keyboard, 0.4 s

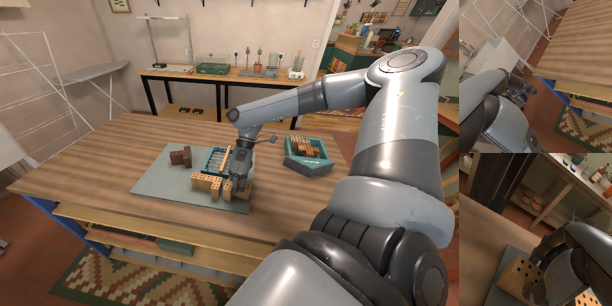R 51 467 385, 1 100 -1, -38 -1 -93, 23, tips 16 29 123, 25 68 124, 6 68 124, -13 41 58. L -520 232 99, -1 100 0, 67 0 -74, 96, tips 17 13 122, 29 -106 123, 6 -107 125, -18 -107 121. Base. Head -42 40. Camera 540, 1 64 77, 100 -1 0

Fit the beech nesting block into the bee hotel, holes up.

R> a1 r2 x15 thumb -1 -4 2 index 0 2 1 middle 0 2 1 ring 0 1 -1
